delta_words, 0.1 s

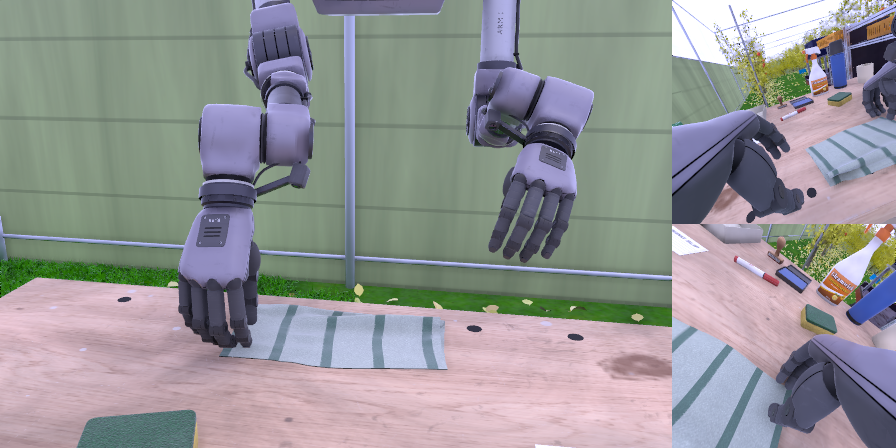R -109 329 680, 10 98 17, -17 18 -97, 27, tips 15 26 124, 22 68 125, 5 68 125, -13 68 122, -32 68 109. L 200 252 750, -39 90 -18, 15 25 96, 50, tips 15 -14 124, 23 -80 125, 5 -79 125, -14 -80 122, -35 -79 110. Base. Camera 359, 0 29 96, 100 1 0

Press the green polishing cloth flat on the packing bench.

R right 1 down 2 near 8 tipleft 1 close 9t500511497i500494498m500497498r500498500l500499500 L right 0 open 1t500500500i500500500m500499500r500500500l500500500 B500500500
